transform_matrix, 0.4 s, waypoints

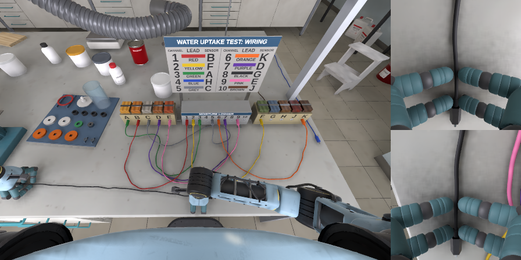R 239 -12 -8, 1 0 -100, 100 -3 1, 4, tips 19 -10 108, 19 10 108, -19 10 108, -19 -10 108. L 285 675 -8, 1 0 -100, -100 1 -1, 4, tips 19 10 108, 19 -11 108, -19 -11 108, -19 11 108. Base. Head 0 56. Camera 120 0 644, 56 0 -83, 0 -100 0
right matrix: 0.035 0.999 0.009 0.239 0.999 -0.035 0.004 -0.012 0.004 0.009 -1.000 -0.008; gripper: 0.004; thumb: 0.019 -0.010 0.108; index: 0.019 0.010 0.108; middle: -0.019 0.010 0.108; ring: -0.019 -0.010 0.108
left matrix: -0.015 -1.000 0.005 0.285 -1.000 0.015 0.002 0.675 -0.002 -0.005 -1.000 -0.008; gripper: 0.004; thumb: 0.019 0.010 0.108; index: 0.019 -0.011 0.108; middle: -0.019 -0.011 0.108; ring: -0.019 0.011 0.108
base: 0.000 0.000 0.000
head: 0.001 0.981

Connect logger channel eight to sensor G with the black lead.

right matrix: 0.035 0.999 0.007 0.239 0.999 -0.035 -0.001 -0.012 0.000 0.007 -1.000 -0.013; gripper: 0.000; thumb: 0.019 -0.007 0.110; index: 0.019 0.009 0.110; middle: -0.019 0.010 0.109; ring: -0.019 -0.012 0.109
left matrix: -0.031 -1.000 0.002 0.286 -1.000 0.031 0.001 0.675 -0.001 -0.002 -1.000 -0.013; gripper: 0.000; thumb: 0.019 0.005 0.109; index: 0.019 -0.004 0.109; middle: -0.019 -0.013 0.109; ring: -0.019 0.013 0.109
head: 0.003 0.979
